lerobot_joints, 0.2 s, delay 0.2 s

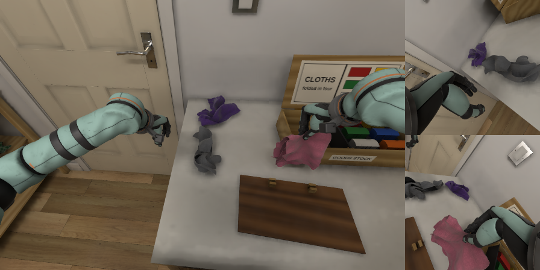R joints 61 71 -41 117 88 -86 68, 522 -222 201, -1 0 -100, 96 27 -1, 0, tips 12 29 105, 18 40 105, 3 39 106. L joints 53 52 -40 110 72 -91 71, 544 172 122, -1 0 -100, -97 24 1, 30, tips 13 -18 104, 18 -60 105, 3 -61 105. Torso joints 220. Base. Head 5 38. Camera 159 7 563, 68 7 -73, 9 -100 -1
{"right_j1.pos": 61.4, "right_j2.pos": 71.2, "right_j3.pos": -41.4, "right_j4.pos": 117.0, "right_j5.pos": 88.5, "right_j6.pos": -85.8, "right_j7.pos": 68.1, "right_grip.pos": 0, "right_thumb_x.pos": 12.1, "right_thumb_y.pos": 28.9, "right_thumb_z.pos": 105.1, "right_index_x.pos": 18.4, "right_index_y.pos": 39.5, "right_index_z.pos": 104.7, "right_middle_x.pos": 3.0, "right_middle_y.pos": 39.1, "right_middle_z.pos": 105.9, "left_j1.pos": 53.4, "left_j2.pos": 52.2, "left_j3.pos": -39.8, "left_j4.pos": 110.2, "left_j5.pos": 71.9, "left_j6.pos": -91.4, "left_j7.pos": 70.9, "left_grip.pos": 37, "left_thumb_x.pos": 12.5, "left_thumb_y.pos": -18.3, "left_thumb_z.pos": 104.0, "left_index_x.pos": 17.7, "left_index_y.pos": -60.4, "left_index_z.pos": 105.1, "left_middle_x.pos": 3.5, "left_middle_y.pos": -60.7, "left_middle_z.pos": 105.0, "t1.pos": 220.0, "forward.pos": 0.0, "left.pos": 0.0, "turn_left.pos": 0.0, "pan.pos": 5.0, "tilt.pos": 38.1}

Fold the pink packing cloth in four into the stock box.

{"right_j1.pos": 55.4, "right_j2.pos": 78.1, "right_j3.pos": -38.9, "right_j4.pos": 116.4, "right_j5.pos": 87.1, "right_j6.pos": -81.0, "right_j7.pos": 67.0, "right_grip.pos": 0, "right_thumb_x.pos": 16.0, "right_thumb_y.pos": 58.6, "right_thumb_z.pos": 91.7, "right_index_x.pos": 14.5, "right_index_y.pos": 21.4, "right_index_z.pos": 94.8, "right_middle_x.pos": 4.4, "right_middle_y.pos": 29.1, "right_middle_z.pos": 99.0, "left_j1.pos": 53.4, "left_j2.pos": 52.2, "left_j3.pos": -39.9, "left_j4.pos": 110.2, "left_j5.pos": 71.9, "left_j6.pos": -91.5, "left_j7.pos": 70.9, "left_grip.pos": 37, "left_thumb_x.pos": 12.7, "left_thumb_y.pos": -18.1, "left_thumb_z.pos": 104.0, "left_index_x.pos": 17.6, "left_index_y.pos": -60.4, "left_index_z.pos": 105.1, "left_middle_x.pos": 3.5, "left_middle_y.pos": -60.8, "left_middle_z.pos": 104.9, "t1.pos": 220.0, "forward.pos": 0.0, "left.pos": -0.1, "turn_left.pos": 0.0, "pan.pos": 5.0, "tilt.pos": 38.0}
